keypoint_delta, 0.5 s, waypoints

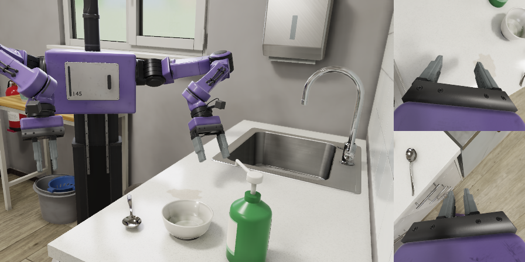R -354 330 730, 23 89 -40, -88 1 -47, 23. L 71 347 907, 30 79 -54, -86 -2 -51, 76. Camera 1348, 2 29 96, 100 -5 0

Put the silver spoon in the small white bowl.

R500500500 L331516384473477481490475443
